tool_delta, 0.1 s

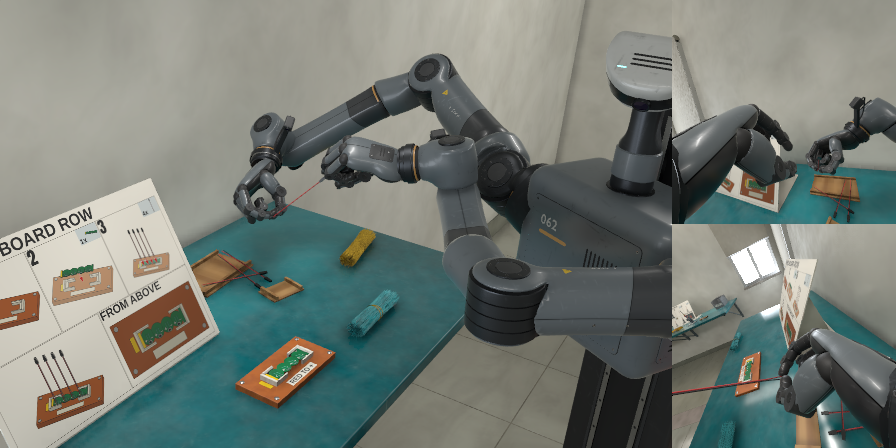R -89 601 1293, 51 56 -65, -82 11 -56, 0, tips 17 38 107, 24 52 109, 6 45 66, -13 42 59. L 21 481 1228, -57 71 42, 81 57 13, 7, tips 17 -28 123, 25 -59 124, 6 -44 74, -13 -40 66. Camera 764, 2 42 91, 100 -5 0

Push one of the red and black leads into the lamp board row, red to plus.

R499501500500500500500t502502499i500496497m500500500r500500500 L509498499503502498494t501494499i500504499m500500498r500500498
